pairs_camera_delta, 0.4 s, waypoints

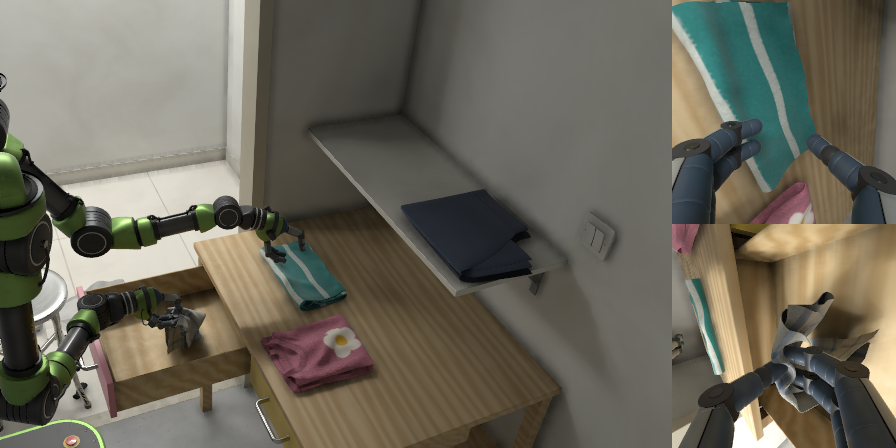R -422 243 1924, 59 35 73, -63 77 14, 0, tips 0 -5 142, 12 8 144, -12 7 145. L -126 79 2025, 45 62 64, 88 -41 -22, 44, tips 0 31 145, 12 -30 147, -12 -30 147. Base. Camera 2104, 10 -81 -58

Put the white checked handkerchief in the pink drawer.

R: position x=-62 y=-25 z=+44 rotation rx=-2.2 ry=-2.2 rz=+3.0 thumb thumb_x=+0 thumb_y=+15 thumb_z=-9 index index_x=+0 index_y=-12 index_z=-5 middle middle_x=+0 middle_y=-15 middle_z=-7 | L: position x=+29 y=+1 z=+27 rotation rx=-2.0 ry=-1.3 rz=-7.5 grip=+1 thumb thumb_x=+0 thumb_y=+0 thumb_z=+0 index index_x=+0 index_y=+0 index_z=+0 middle middle_x=+0 middle_y=+0 middle_z=+0 | base forward=+0 left=+0 turn_left=+0.0
